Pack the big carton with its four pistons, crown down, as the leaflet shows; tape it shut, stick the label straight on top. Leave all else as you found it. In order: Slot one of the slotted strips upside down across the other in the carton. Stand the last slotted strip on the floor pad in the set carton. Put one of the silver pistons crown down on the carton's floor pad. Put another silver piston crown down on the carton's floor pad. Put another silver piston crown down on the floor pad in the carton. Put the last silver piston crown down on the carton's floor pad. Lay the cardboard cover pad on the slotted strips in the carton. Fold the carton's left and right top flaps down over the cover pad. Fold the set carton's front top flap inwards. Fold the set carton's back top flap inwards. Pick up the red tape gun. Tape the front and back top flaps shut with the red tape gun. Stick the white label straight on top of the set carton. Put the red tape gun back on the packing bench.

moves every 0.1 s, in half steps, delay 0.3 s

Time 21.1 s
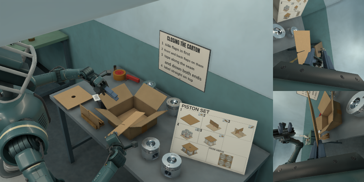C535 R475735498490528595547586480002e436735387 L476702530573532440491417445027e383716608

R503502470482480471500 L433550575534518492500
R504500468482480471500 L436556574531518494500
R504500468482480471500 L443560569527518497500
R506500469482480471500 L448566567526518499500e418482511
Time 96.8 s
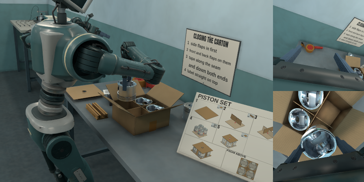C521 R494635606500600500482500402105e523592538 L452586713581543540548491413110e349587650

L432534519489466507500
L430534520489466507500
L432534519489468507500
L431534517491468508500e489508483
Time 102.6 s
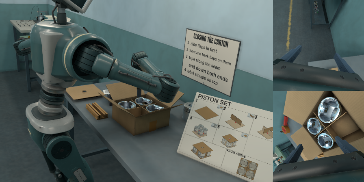C521 R511630596502585553509552415110e534596497 L377623733485576563597500523110e342595639

R539456471535484497500 L499500502
R539456471535482495500
R540456469535482495500 L500500500
R540456469534484495500
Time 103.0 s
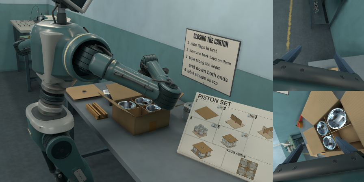C521 R520620590497569573521571433110e532593476 L377623733485576563597500523110e342595639

R540456469534484495500
R539458471534484495500
R537460470533484496500
R535462472531484496500
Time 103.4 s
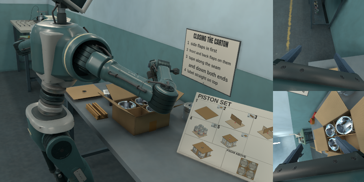C521 R528611583489548587531585457110e527590461 L377623733485576563597500523110e342595639

R532466473527486494500
R518478485518492498500
hold
hold
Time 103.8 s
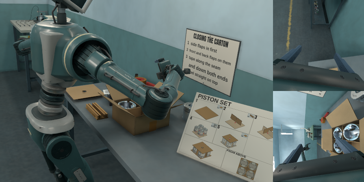C521 R537602576480527594537591482110e522593454 L377623733485576563597500523110e342595639

hold
hold
hold
hold
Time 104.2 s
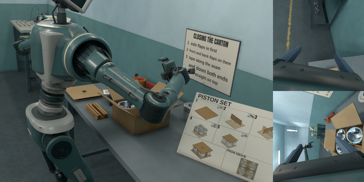C521 R539599575477519595539592491110e521595454 L377623733485577563597500524110e342595639

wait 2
B499499497
B498497488
B495494476
B493491463
R501500498 B490488452
B488486442
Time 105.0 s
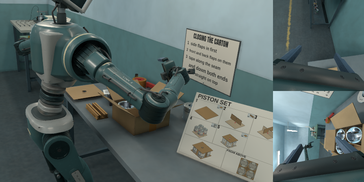C521 R539599572478519596539592490110e520595452 L380623733486577563598500522110e343595639

B486484434
B485483428
B485483425
B484482424
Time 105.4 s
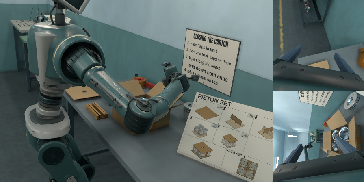C521 R542599550491519598537592485110e506595433 L406623731494577564600500509110e357595643

B484482424
B485483427
B486484432
B488486439
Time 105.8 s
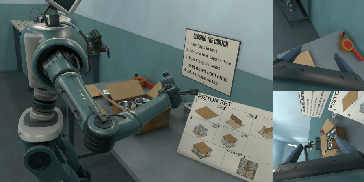C521 R540599512513519597533592477110e479595406 L448623719509577564599500486110e380595644

B490488449
B492490459
B494493471
B497496484
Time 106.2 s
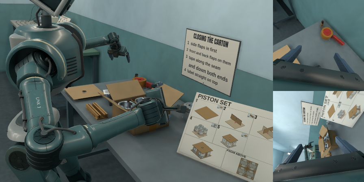C521 R531599479533519592527592471110e450595388 L482623700521576561594500467110e401595641

B499499493
B502500490
B504500478
B506500465
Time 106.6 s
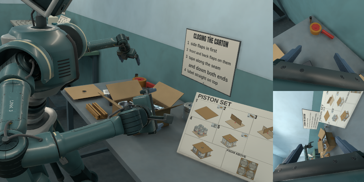C521 R524599464541519589525592469110e435595381 L497623689527576559591500458110e411595638

B508500454
B510500443
B512500435
B513500429
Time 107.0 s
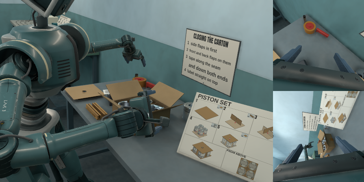C521 R523599457547519586523592467110e429595380 L509623684531576557588500452110e420595637

B513500426
B513500423
B513500423
B513500425
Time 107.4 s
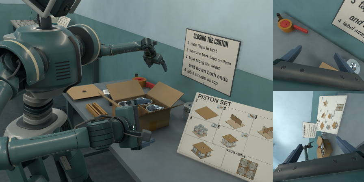C521 R516599436562519576516592463110e409595378 L545623661541577550577500437110e448595632

B512500430
B511501437
B510501445
B508500454
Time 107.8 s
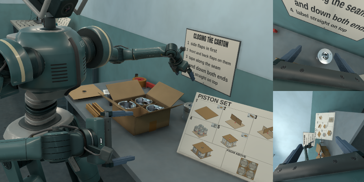C521 R500599410579519558506592461110e379595382 L585623620552577538559500419110e488595615

B506500465
B504500478
B502500491
hold
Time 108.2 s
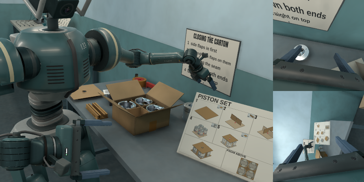C521 R488599398587519546501592460110e367595386 L603623594557577530547500412110e503595605

hold
R500500500
hold
hold
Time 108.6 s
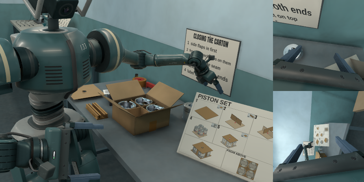C521 R485599394588519542499592460110e363595387 L607623586558577528543500410110e507595601

L495524509497484503500
L490546518492468504500
L487556519490462505500
L487554519490462505500
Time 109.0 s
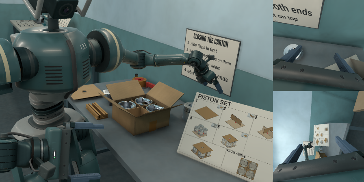C521 R485599394588519542499592460110e363595387 L606625586556577530547500412110e507595600

L487552519492462506500
L487548519494462504500
L487540519495462503500
L489532520497462501500
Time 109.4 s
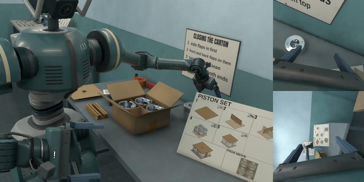C521 R485599394588519542499592460110e363595387 L604635590545581537567496426110e509596599

L491526520498462499500
L491524520501462498500
L488524521501460498500
L491522520500462500500
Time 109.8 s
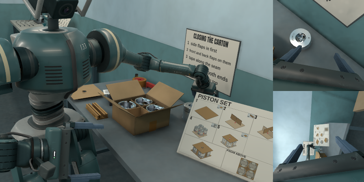C521 R485599394588519542499592460110e363595387 L601644595531583547587495451110e514596596

L489524520500462500500
L487526519500462500500e522496484
L483530524501462503500e525492483
L479534531501464504500e527490484
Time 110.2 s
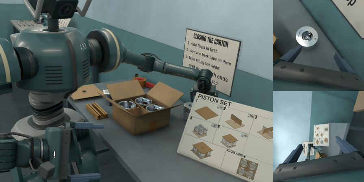C521 R485599394588519542499592460110e363595387 L600648599518583553597495475110e517596593

L475538536502466507500
L475538536502468507500
L483526520503480505500
L494508506
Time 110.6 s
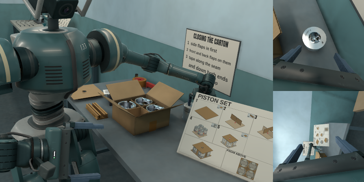C521 R485599394588519542499592460110e363595387 L596655605501583556600497503110e522595590

L500500500500500500500
hold
hold
L492518516
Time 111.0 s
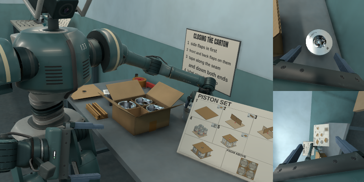C521 R485599394588519542499592460110e363595387 L593660609491582557599500515110e525598586

L487534533
L486542540
L492536535
L493534532
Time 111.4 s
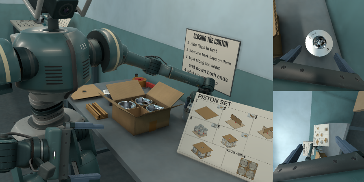C521 R485599394588519542499592460110e363595387 L592662611492582557599500515110e524598586

L493534532
L495534532
L494532530
L496520518
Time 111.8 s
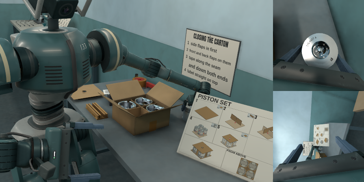C521 R485599394588519542499592460110e363595387 L590670618492582557599500515110e523601586

hold
hold
L500498500500500500484
hold
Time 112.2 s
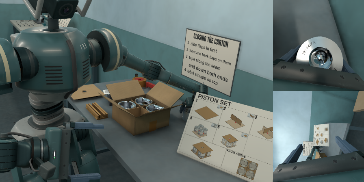C521 R485599394588519542499592460110e363595387 L589676623492582557599500514110e524603583

hold
hold
hold
hold
